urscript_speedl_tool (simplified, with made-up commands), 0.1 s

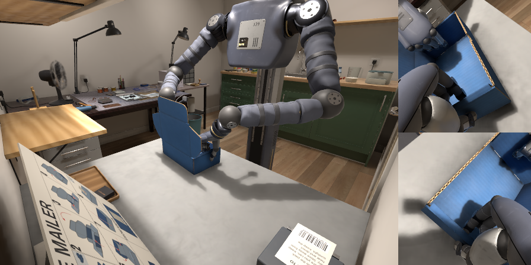R -112 402 836, -30 92 26, 69 40 -60, 0, tips 16 39 122, 16 59 124, 7 45 63, -10 43 56, -22 42 51. L 39 393 687, 0 100 0, 68 0 -73, 2, tips 17 -34 123, 17 -57 122, 6 -46 61, -10 -43 56, -22 -42 51. Base. Camera 440, 0 39 92, 100 0 0

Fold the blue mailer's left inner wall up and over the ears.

right: speedl(in_tool([0.000, 0.000, 0.000, 0.00, 0.00, 0.00]), a=5)
right: rq_move(255)
right: set_thumb([0.000, 0.000, 0.000])
right: set_index([0.000, 0.000, 0.000])
right: set_middle([0.000, 0.000, 0.000])
right: set_ring([0.000, 0.000, 0.000])
right: set_little([0.000, 0.000, 0.000])
left: speedl(in_tool([-0.002, 0.001, 0.024, 0.00, 0.00, 0.00]), a=5)
left: rq_move(255)
left: set_thumb([0.000, 0.000, 0.000])
left: set_index([0.000, 0.000, 0.000])
left: set_middle([0.000, 0.000, 0.000])
left: set_ring([0.000, 0.000, 0.000])
left: set_little([0.000, 0.000, 0.000])
set_base([0.000, 0.000, 0.00])
